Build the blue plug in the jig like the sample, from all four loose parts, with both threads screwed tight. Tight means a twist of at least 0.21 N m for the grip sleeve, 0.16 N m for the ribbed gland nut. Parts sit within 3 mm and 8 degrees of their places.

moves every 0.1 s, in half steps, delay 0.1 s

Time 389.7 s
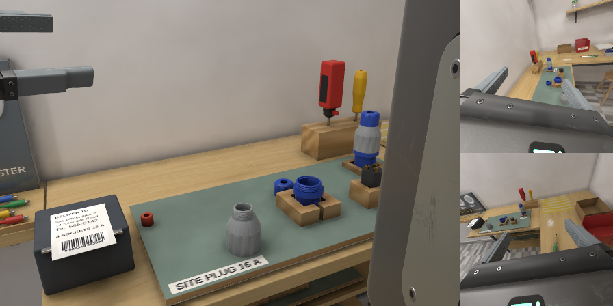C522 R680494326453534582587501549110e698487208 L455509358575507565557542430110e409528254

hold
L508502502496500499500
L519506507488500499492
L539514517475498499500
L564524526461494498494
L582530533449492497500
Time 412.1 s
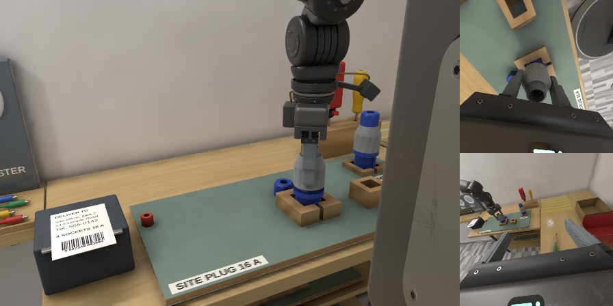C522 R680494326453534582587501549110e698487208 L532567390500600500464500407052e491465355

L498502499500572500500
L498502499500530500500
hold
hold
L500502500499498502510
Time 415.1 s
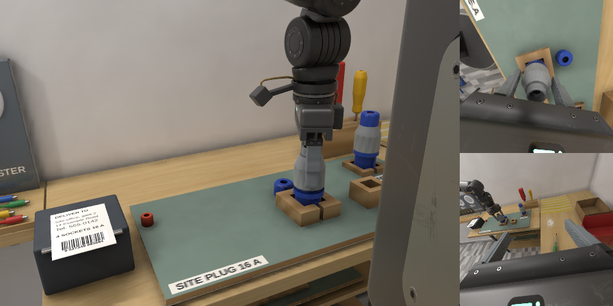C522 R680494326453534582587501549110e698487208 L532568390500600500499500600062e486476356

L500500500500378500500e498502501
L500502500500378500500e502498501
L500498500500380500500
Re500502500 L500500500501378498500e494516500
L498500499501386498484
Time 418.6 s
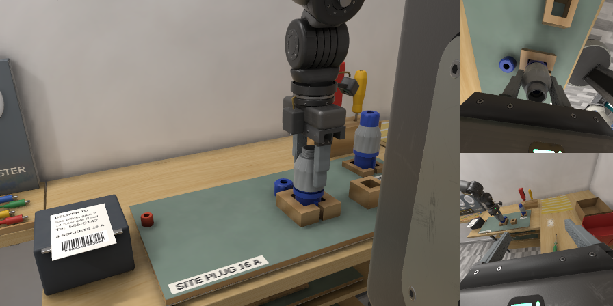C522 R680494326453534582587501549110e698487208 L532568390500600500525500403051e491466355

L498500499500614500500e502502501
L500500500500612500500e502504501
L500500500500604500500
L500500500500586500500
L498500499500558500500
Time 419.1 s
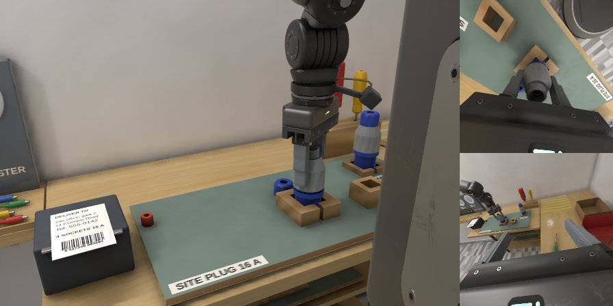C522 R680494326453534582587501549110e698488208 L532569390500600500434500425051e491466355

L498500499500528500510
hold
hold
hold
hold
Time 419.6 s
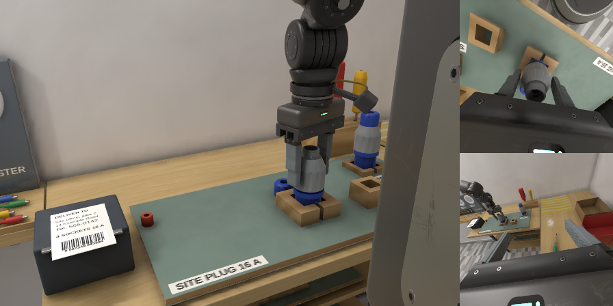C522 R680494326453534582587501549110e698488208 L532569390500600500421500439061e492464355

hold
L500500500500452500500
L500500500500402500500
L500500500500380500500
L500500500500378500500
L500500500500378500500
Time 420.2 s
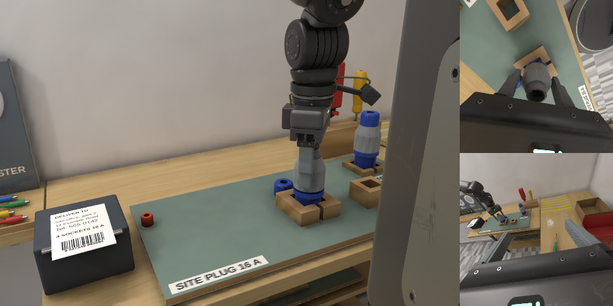C522 R680494326453534582587501549110e698488208 L532568390500600500475500403061e490468356

L498500499500378500500
L500500500500380500500
L500500500500378500500
L498500499500378500500e498514501
Re500496500 L498500499500378500500e501498498
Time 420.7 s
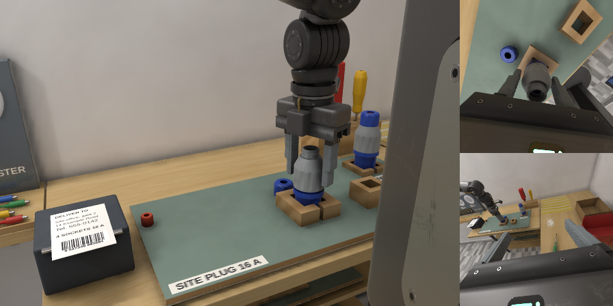C522 R680494326453534582587501549110e698488208 L532568390501600500575500434061e486476356

L500500500500378500500e502498499
L501502498500380500500e500502500
L501496502500380500500e502492501
L500500500500380500500
L500500500500378500500e500506500
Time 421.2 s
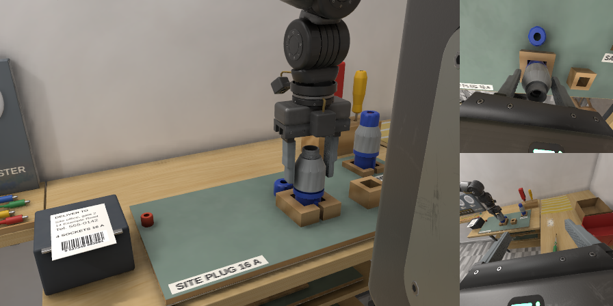C522 R680494326453534582587501549110e698487208 L532569390500600500593500537061e486476356

L498500499500378500500e500496500
L500500500500378500500e502496501
L501500498500378500500e502496501
L501500498498380499500e502500501
L498500499498380499500e500504500
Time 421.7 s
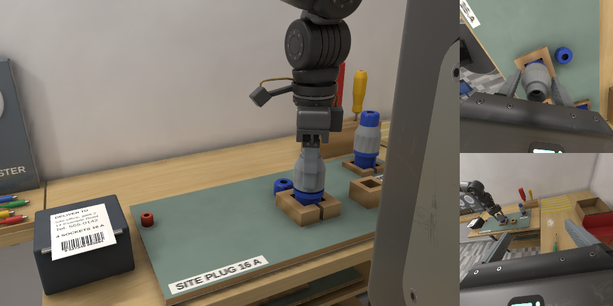C522 R680494326453534582587501549110e698487208 L532568390500600500509500600061e487476356

L500500500500378500500e502496501
L500500500500378500500e500498500
L500500500500378500500e498502501
L498500499500380500500e496500501
L499498502500378500500e498504501
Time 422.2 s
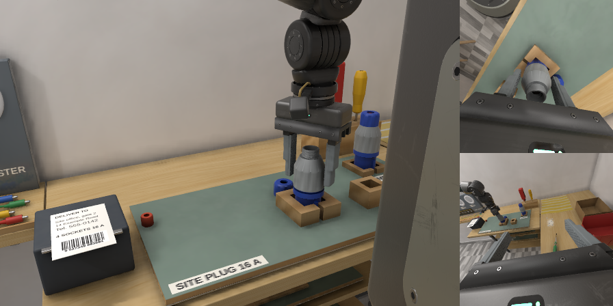C522 R680494326453534582587501549110e698487208 L532569390500600500415500553061e487477356

L500500500500388500485
L500500500500428500500
L498500499500472500500
hold
hold
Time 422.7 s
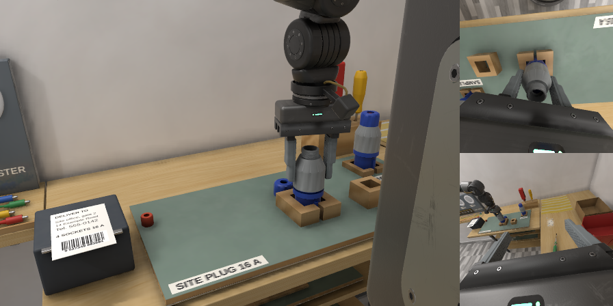C522 R680494326453534582587501549110e698487208 L532568390500600500400500491052e486479356

hold
L501500498500508500494
L501502498500546500500e504482501
L500502500500588500500
L498502499500610500500
L498502499500614500500
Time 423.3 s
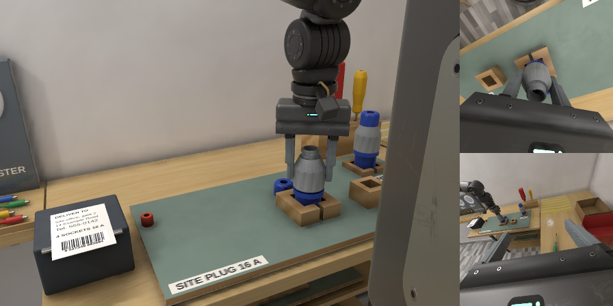C522 R680494326453534582587501549110e698487208 L532568390500600500405500532051e487476356

L498502499500616500500
L498502499499614502500e515470498
L498502499499614502500
L498502499499614502500
L498502499500616500500
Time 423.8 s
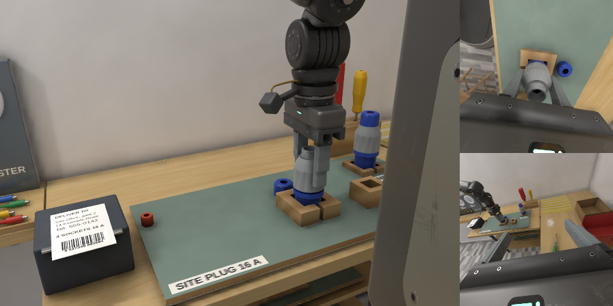C522 R680494326453534582587501549110e698487208 L532568390500600500479500598051e490470356

L498502499500616500500e504492499
L498502499500614500500e500500500
L498502499500612500500e502502501
L498502501500614500500e500500500
L498502501500614500500e500500500
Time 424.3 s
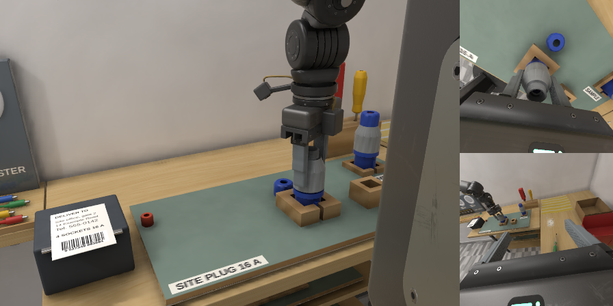C522 R680494326453534582587501549110e698487208 L532569390500600500573500568051e491467356

L498502501502614501500e502502501
L498502501502614501500e502502501
L498502501500616500500e502504501
L498502501500614500500e500502500
L500502500502614501500e502502501
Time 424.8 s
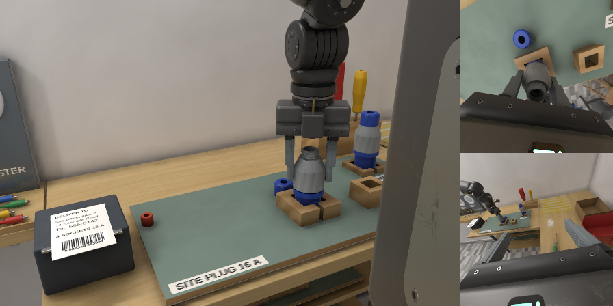C522 R680494326453534582587501549110e698487208 L532569390500600500596499471051e491467356

L500502500502612501500e502502501
L500502500500614500500e502502501
L500502500500614500500e502504501
L500502500500616500500e502504501
L500502500500616500500e500500500
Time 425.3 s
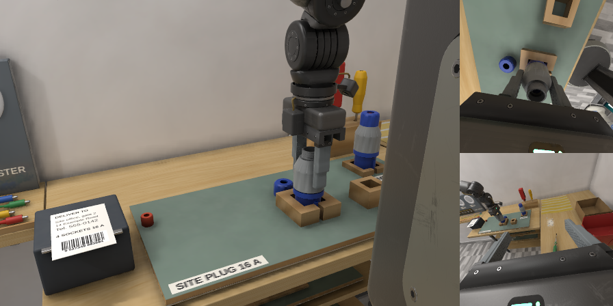C522 R680494326453534582587501549110e698487208 L532569390500600500525500403051e491467356

L500502500500614500500e500500500
L500502500500612500500
L500502500500602500500
L501502498500588500500
L501500498500556500500
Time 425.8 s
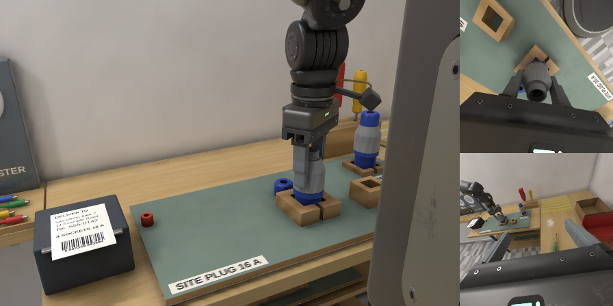C522 R680494326453534582587501549110e698487208 L532569390500600500434500425051e492465355

L501500498500526500510
L500500500500510500500
hold
hold
L498500499500492500500
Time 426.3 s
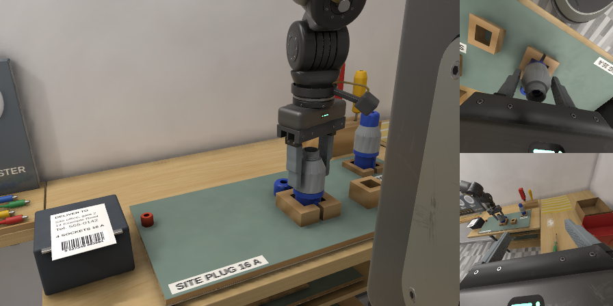C522 R680494326453534582587501549110e698487208 L532569390500600500420500440061e494463355

L498500499500452500500
L500500500500410500500
L500500500500388500500
L500500500500382500500
L500500500501384498500
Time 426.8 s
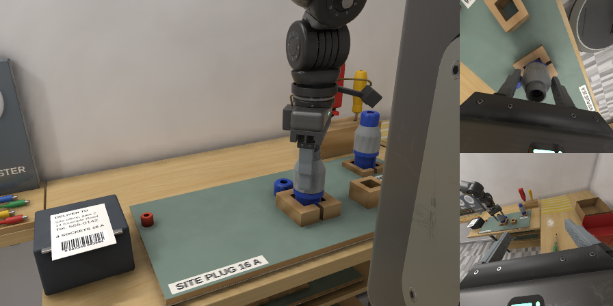C522 R680494326453534582587501549110e698487208 L532569390500600500473500404061e491467356

L500500500501384498500
L498500499500382500500
L498502499500384500500
L500500500500386500500
L500500500500382500500e496514501
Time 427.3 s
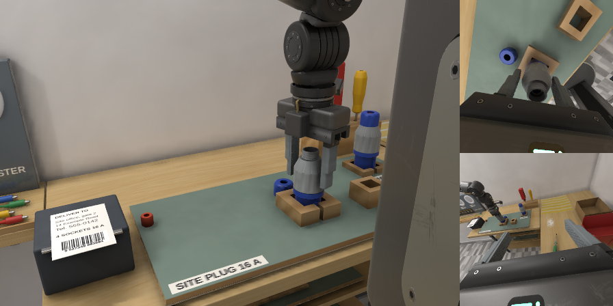C522 R680494326453534582587501549110e698487208 L532569390500600500570500429061e487475356

L500500500500382500500e500504500
L500500500500390500481e502496501
L500500500500430500500
L500500500500474500500
hold
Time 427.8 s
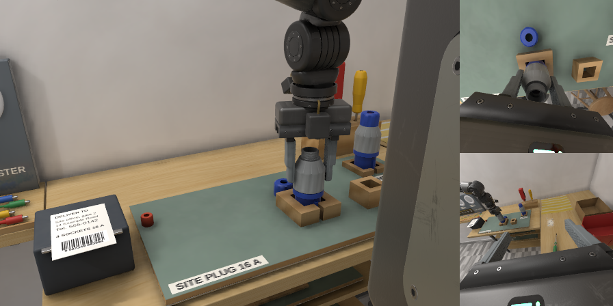C522 R680494326453534582587501549110e698487208 L532569390500600500600500505052e487477356

hold
hold
L500502500500548500500
L500502500500596500500
L500502500500618500500
L498502499500616500500
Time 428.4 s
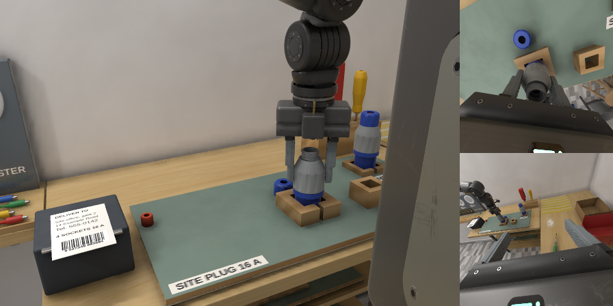C522 R680494326453534582587501549110e698487208 L532569390500600500596500472051e487475356

L498502499500618500500
L498502499500618500500
L498502499500620500500
L498502499500616500500e513480497
L498502499499602502500e506498500
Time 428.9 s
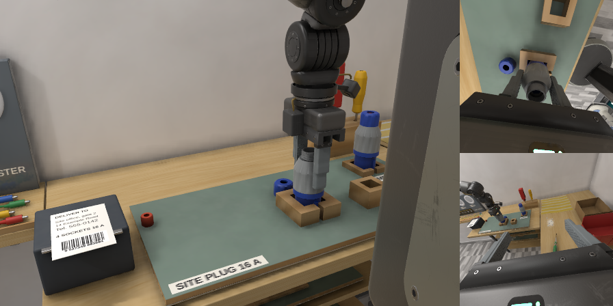C522 R680494326453534582587501549110e698487208 L532569390500600500522500402051e490468356

L498502499499588502500
L498502499500570500500e500500500
L500502500500556500500e496508501
L500500500500538500500
L500500500500526500500
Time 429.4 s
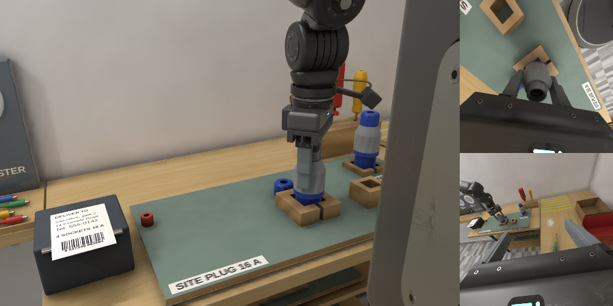C522 R680494326453534582587501549110e698487208 L532569390500600500452500412051e491468356

hold
L501500498500508500500
hold
hold
L500500500500504500515
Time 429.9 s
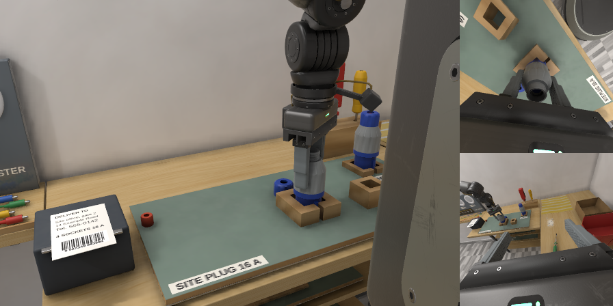C522 R680494326453534582587501549110e698487208 L532569390500600500444500417051e491468356

hold
hold
hold
hold
hold
L500492500500490500500
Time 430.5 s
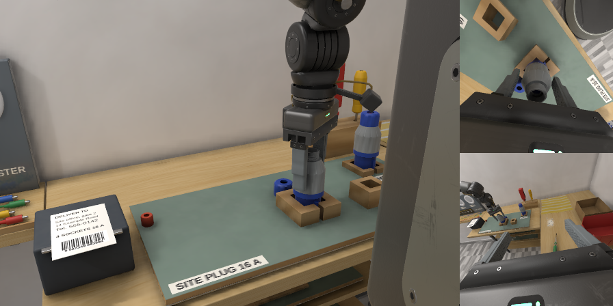C522 R680494326453534582587501549110e698487208 L532569390500600500442500418066e491468356

L500480500500476500500
L498464499500456500500
L498450499500436500500
L500438500498422499500
L496436499500416500497
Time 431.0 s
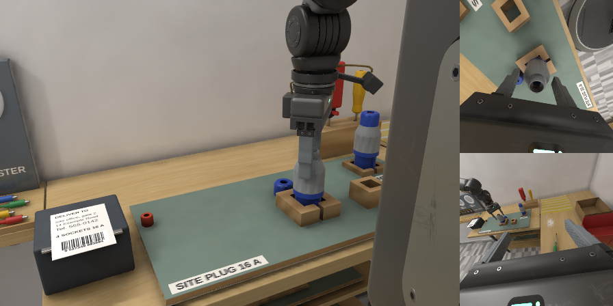C522 R680494326453534582587501549110e698487208 L532562390500600500469500405066e489465355

L474452495503414505500
L450476493503416511500
L436498493505418514500e476488496
L432508492508420515495e480490497
L434514492512422516500e486488496
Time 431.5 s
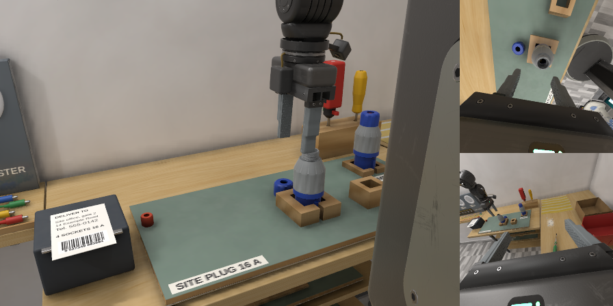C522 R680494326453534582587501549110e698487208 L523553389493600501543504410063e483461354

L436516491514422518496e488500499
L436516493516422519500e496498499
L436518493518424519496e500500500
L436518493522426518500e504502501
L436520491526426519496e504504501
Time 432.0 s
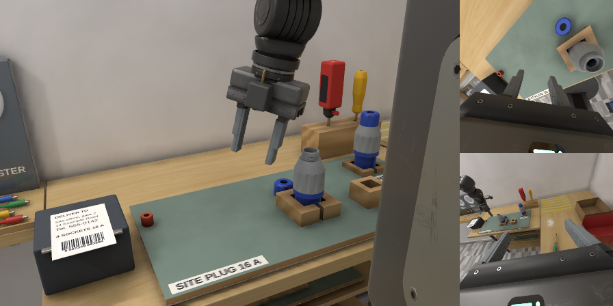C522 R680494326453534582587501549110e698487208 L506557387476597504589523460050e480460354

L438520493530428519500e508508502
L439520494532430519500e507516504
L440520492533430517500e503522505
L440522492537430516500e512510503
L439522494541432515500e512512503
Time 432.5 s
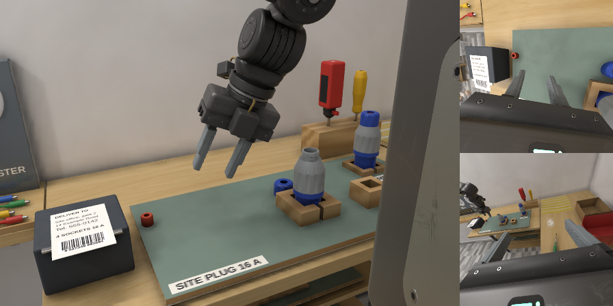C522 R680494326453534582587501549110e698487208 L490562385457590507587540529046e480463354

L440522492543434516500
L440524492544434512500
L439526494547434511500
L441530494547438509500
L450528493544446506500
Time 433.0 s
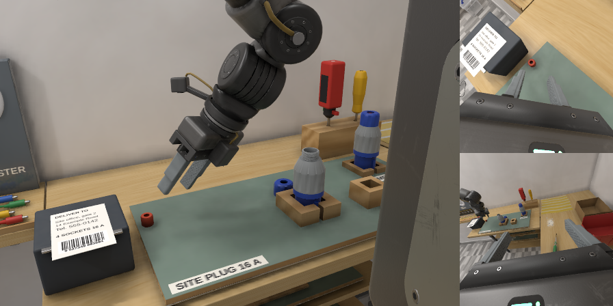C522 R680494326453534582587501549110e698487208 L474568384441580509546524585046e480470355

L464520494534460503500e496520501
L480514497522474502500e514500502
L492506500512486501500e514496502
L498500499504496501500
hold
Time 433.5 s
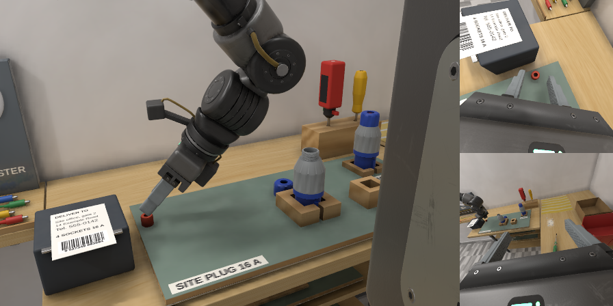C522 R680494326453534582587501549110e698487208 L466573383436576510515500599046e479474356

L498500499
hold
hold
L493512502500500500492
L484524504500500500486
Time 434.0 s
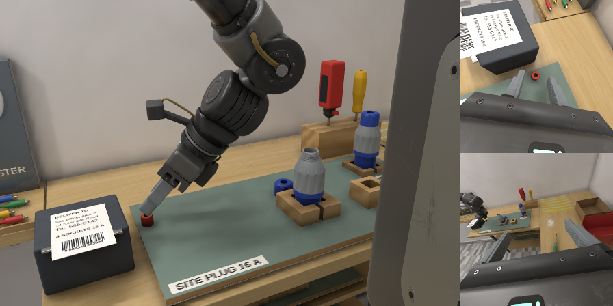C522 R680494326453534582587501549110e698487208 L466573383436576510516500599046e479474356

L479530502
L479528502
L487518501
L496506501
hold
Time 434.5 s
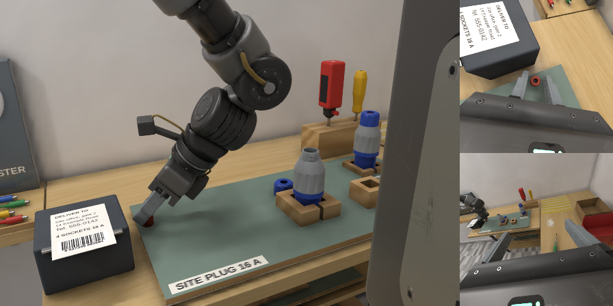C522 R680494326453534582587501549110e698487208 L462580384436576510515500599032e477479355

L500500500500500500483
hold
hold
hold
hold
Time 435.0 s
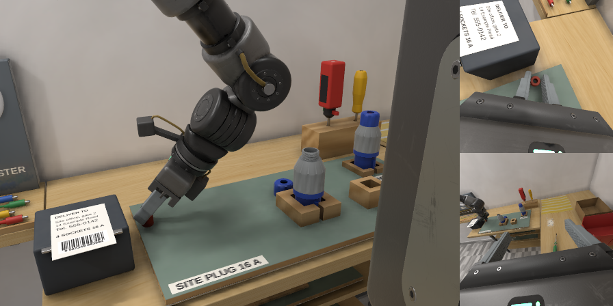C522 R680494326453534582587501549110e698487208 L462580384436576510515500599020e477479355

hold
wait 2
L500486500
L502470501498502499500
L508446502496514493500
L518428503491528487500
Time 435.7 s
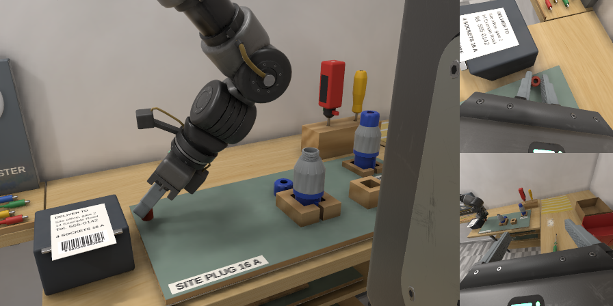C522 R680494326453534582587501549110e698487208 L462576384436576510517501598020e477477355

L534420505488540484500
L550424505486548482500e467412477
L562438509488552482500e473424476
L568452510492554485500
L572464511494556486500e467472483
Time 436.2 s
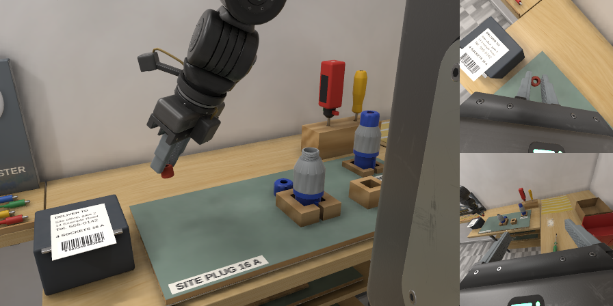C522 R680494326453534582587501549110e698487208 L474557385455586525555505583020e467456350

L572470509497556487500e465484484
L572476509501556490500e472488488
L574480510503556490500e475498491
L576484510506556493500e474512495
L576488510510556494500
